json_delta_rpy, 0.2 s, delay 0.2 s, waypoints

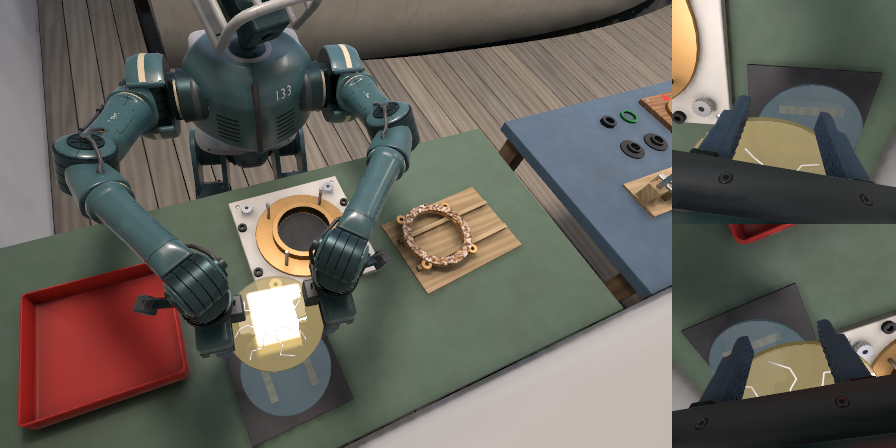R 586 -124 982, -1 3 -100, -100 -1 1, 60. L 584 54 982, 0 -2 -100, 100 1 0, 60. Base. Camera 806 -60 1652, -49 22 -84, 24 96 11

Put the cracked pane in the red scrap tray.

{"right": {"position": {"x": -2.4, "y": 9.2, "z": 1.3}, "rotation": {"roll": 1.1, "pitch": -0.3, "yaw": -0.7}, "grip": 0.54}, "left": {"position": {"x": -2.3, "y": -10.2, "z": 1.1}, "rotation": {"roll": -1.6, "pitch": -0.2, "yaw": -0.3}}, "base": {"forward": -3.3, "left": -59.3, "turn_left": -12.2}}
